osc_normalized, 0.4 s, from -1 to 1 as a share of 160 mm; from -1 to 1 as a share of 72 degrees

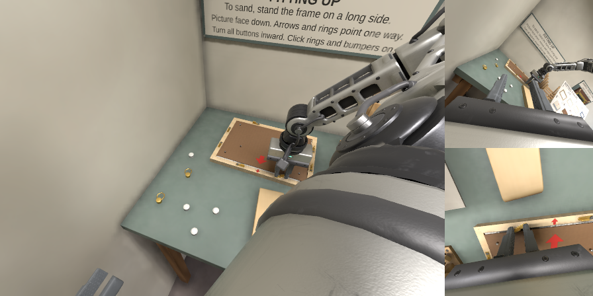R 215 -463 34, 0 -1 -100, 90 44 0, 19. L 283 18 151, 36 -93 0, -78 -30 55, 49. Base. Head -47 46. Camera 94 -59 539, 47 -51 -72, -73 -68 0

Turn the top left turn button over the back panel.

[0.049, 0.020, 0.096, 0.003, 0.000, -0.310, 0.65, 0.000, 0.000, 0.000, 0.000, 0.000, 0.000, 0.12, 0.000, 0.000, 0.000, 0.000, 0.000]
